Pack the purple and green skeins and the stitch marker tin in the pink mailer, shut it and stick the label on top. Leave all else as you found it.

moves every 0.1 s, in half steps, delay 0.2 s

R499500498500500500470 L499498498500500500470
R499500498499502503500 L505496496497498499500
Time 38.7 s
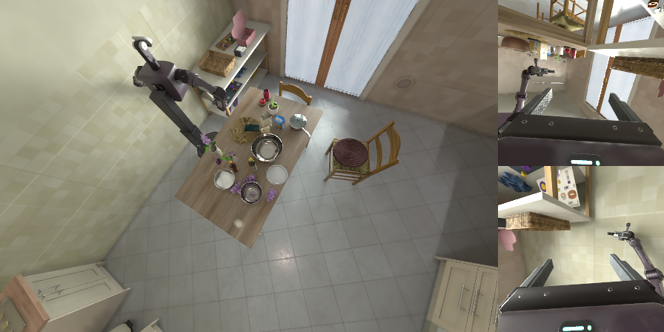C568 R347838585444517581419507442110e397751501 L233850643600509499501508600110e169770595

R501498497499506507500 L514494492495494498500
R502496499498510514500 L526488486490486493500
R503496503497514521500 L537482481484480490500
R502496505495518527500 L544480476479478488500
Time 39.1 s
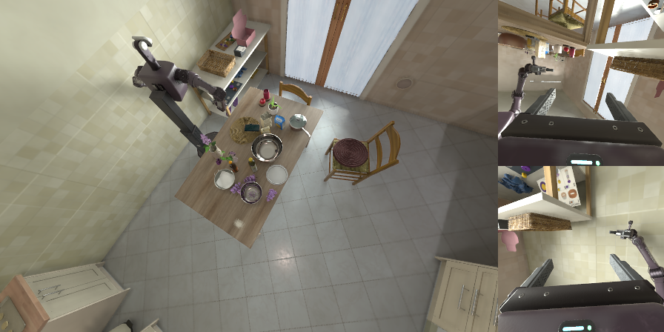C568 R348838585445515582417503444102e396752500 L235849642600508502497511599090e168769594

R502496505492518530500 L546478477476478487500
R503498507490518531500 L545478479475478485500
R504498509489520529500 L542480481473478484500
R504498509491520528500 L540482482473478484500
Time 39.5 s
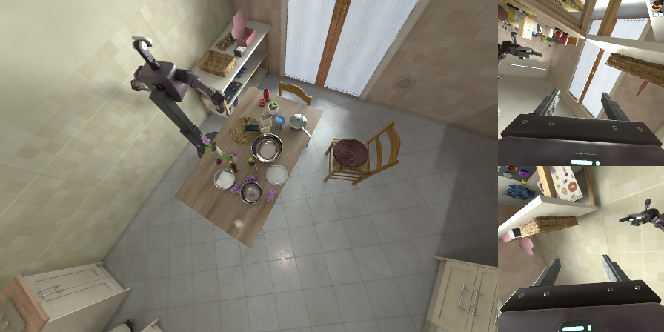C568 R348837586454509588412482456080e391757496 L245845638598500518483529594080e165771584

R502498510492518530500 L537480481475480483500
R502498510490518531500 L536482482473482484500
R502498510490518531500 L533484485473482484500
R504498509492518530500 L531484486472482482500
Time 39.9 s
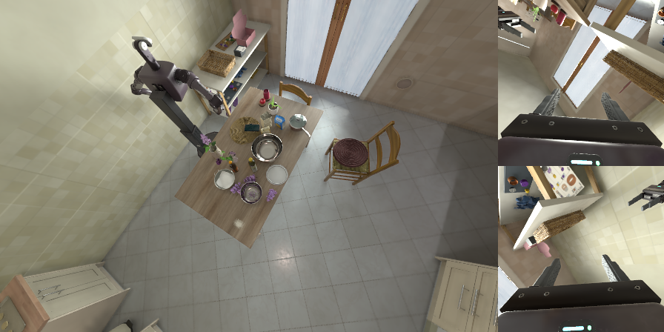C568 R349837589466506594414459471080e385761491 L254841634594494534473550582080e165774574

R504500509491518528500 L530486484474482481500
R502500510491518528500 L528486485474484481500
R502500510492520530500 L525488488472484482500
R504500509492520530500 L524488489472484482500
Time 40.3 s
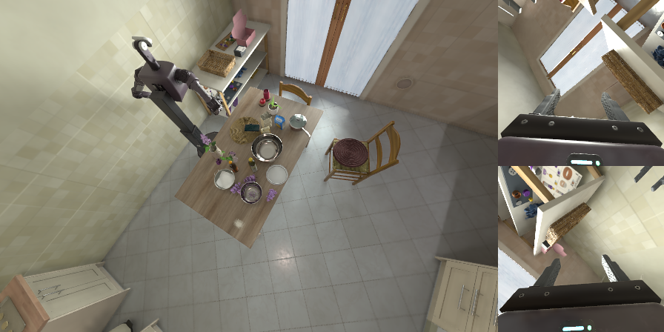C568 R350837592478506597423438486080e379764487 L261837630587491548471570565080e167777566

R503500512492518530500 L522488490472484482500
R503500512492518530500 L520490491472484482500
R505500511492518530500 L518490492474484481500
R504500509494518529500 L516492493474484481500
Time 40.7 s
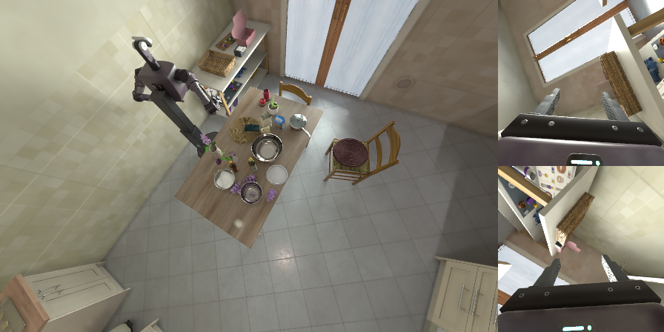C568 R351837594490508599439421501080e373767484 L266835628579492561475586544080e169780558

R502500510494520529500 L517494494472484482500
R502500510493520532500 L514492496474486481500
R502502510494518531500 L509494496474486481500
R502502510494518529500 L510494498474484481500
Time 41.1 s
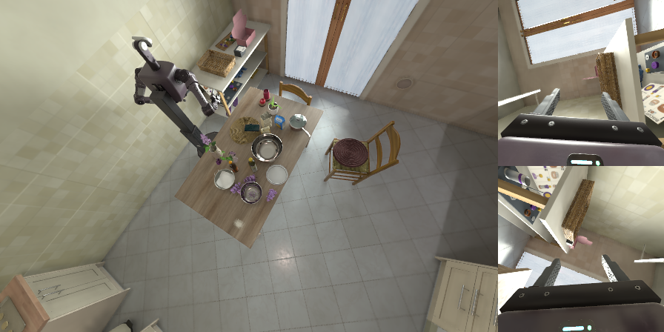C568 R352837597503513599460409513080e367769481 L270833627570495571484596522080e173782550

R503500512494520529500 L508494498474482481500
R502502510494520529500 L506498499472484482500
R502502510494518529500 L506498499473484479500
R503502512493518532500 L503498501473484479500
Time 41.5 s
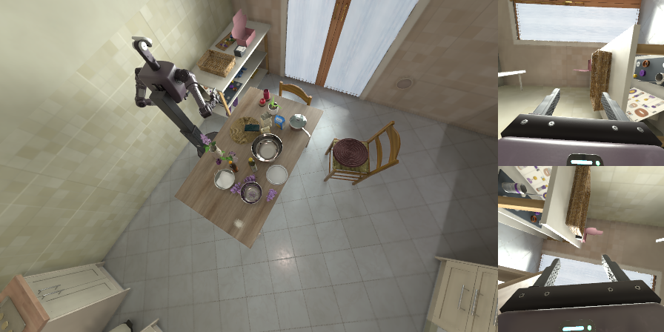C568 R353838599514519597486403521080e360771479 L272832627560502580497600500080e177783543

R503502512494520531500 L502498504474482481500
R501502511494520529500 L500500504474482481500
R501502511494518529500 L497500503476482480500
R502504510494518529500 L497500503476482480500
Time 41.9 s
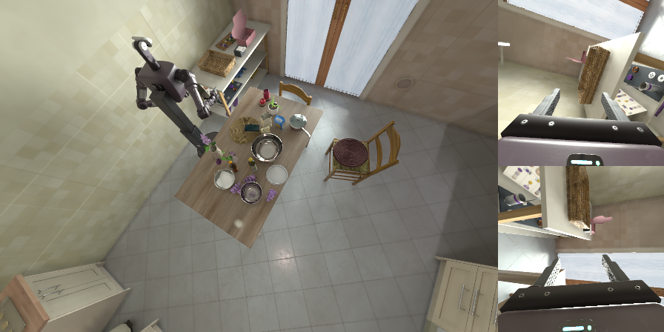C568 R354838602522528594512404525080e354774478 L273832627550511586513597480080e182784536

R501502511494520531500 L496502506474482481500
R501502511494520531500 L493502508474482481500
R501502511494520529500 L492504506476482480500
R501504511494520529500 L490502507476482480500
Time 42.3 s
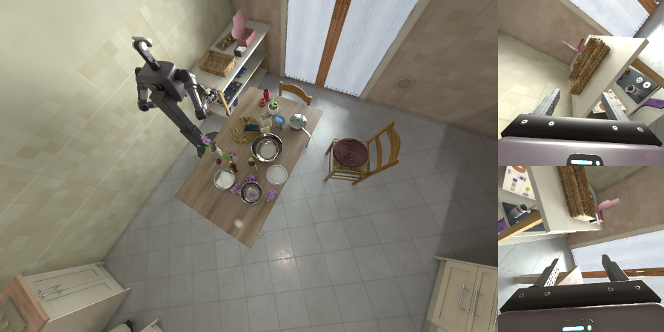C568 R354839604528538588538411526080e348776478 L272832629540522589531588464080e187785530

R499504512494520529500 L489504509476480482500
R499504512494518529500 L487504510476480482500
R501502511494518529500 L485506511476480480500
R501502511494520529500 L483506512476480480500
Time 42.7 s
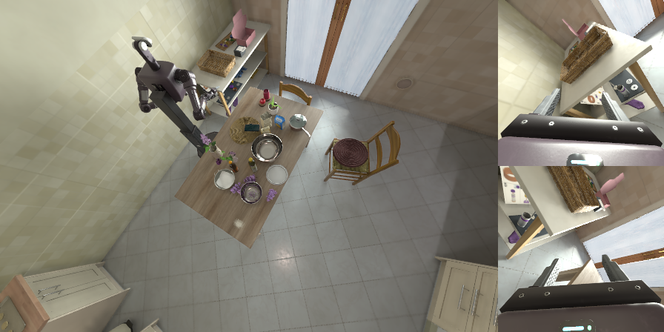C568 R354840607531548582561424522080e342779480 L270833631531534589549574455080e192785526

R499504512492520530500 L483506512475480483500
R499504512492520530500 L482506513475478483500
R498502510492520530500e471518518 L478508514476478482500e533506489
R499502512492520530500 L478508514476478482500
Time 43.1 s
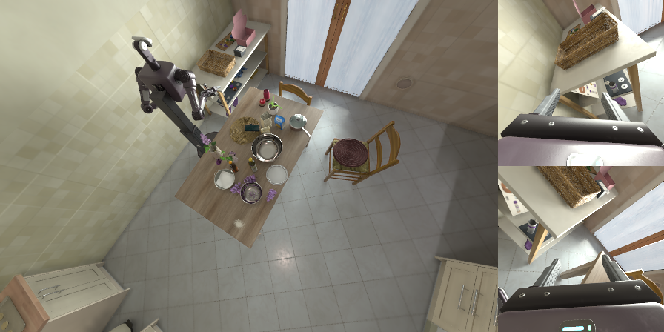C568 R354841610530560574580442514080e337783483 L267835633523547585566557451080e197786523

R497504512492518530500 L475508513476478482500
R497502512494518529500 L474510516476478482500
R496502511492518530500 L474510516476478482500
R496502511490520531500 L473508517476478482500
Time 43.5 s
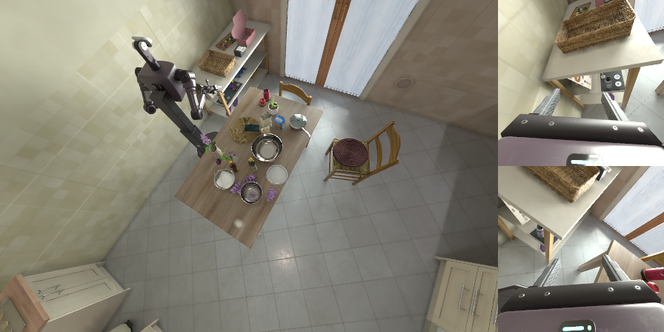C568 R354842612526570566593463504080e332787487 L262837637516560579581538455080e204787521

R497502512489520529500 L471510518475478485500
R495502513491518528500 L470512520475478485500
R495502513491516528500 L467512519475478485500
R495502509493512523500 L465510520476478487500
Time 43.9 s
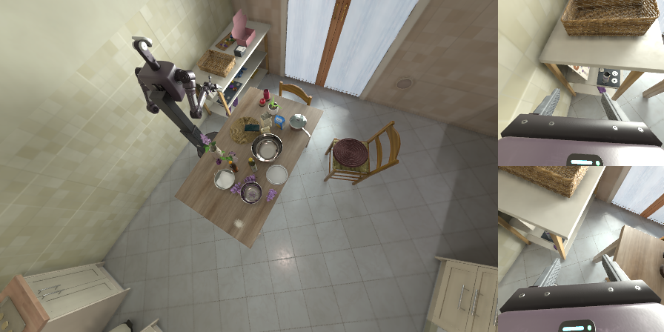C568 R353842615517580558598485491080e326792494 L256839641512572568592519464080e210791523

R495500504494508516500 L467510519476478487500
R498500501497504508500 L474508514482482489500
R500500500499502503500 L482506508488488492500
R501498497 L490502502492494497500
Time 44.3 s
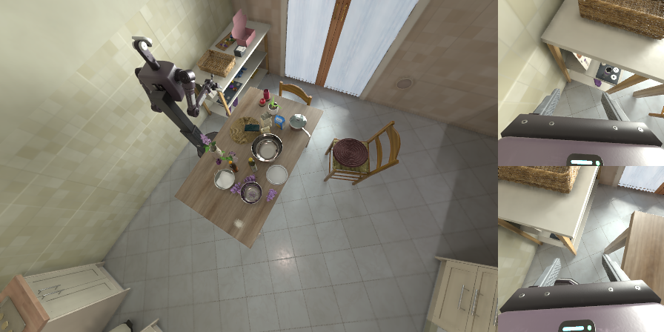C568 R352843617509585552599500483080e317795503 L248842646509582556598503479080e218795529

L496500500
hold
hold
hold
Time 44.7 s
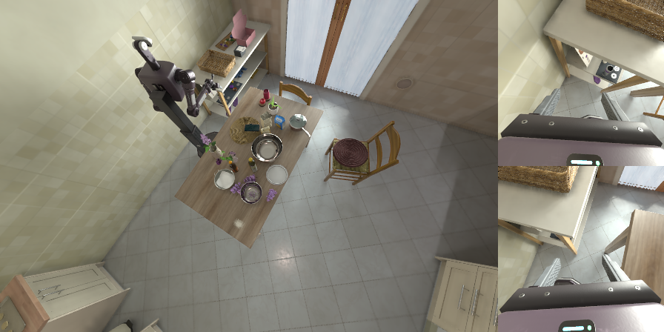C568 R353843617509585552598500482080e316795504 L247843647509585552598500482080e222796531

hold
R499498498
L500496496
R498498496
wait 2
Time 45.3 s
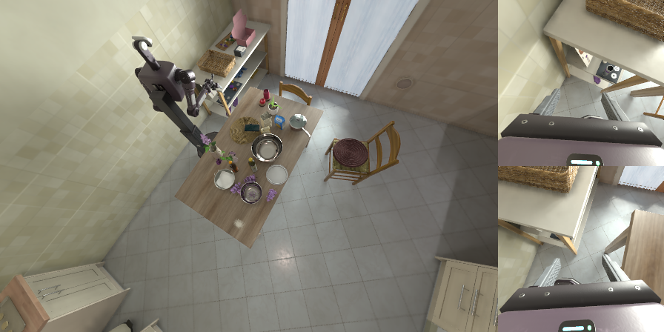C568 R352843617509585552598500483080e316795504 L247843647509585552598500482080e222796531

hold
B500500501
B500500505
B500500510
B501500515
B501501520
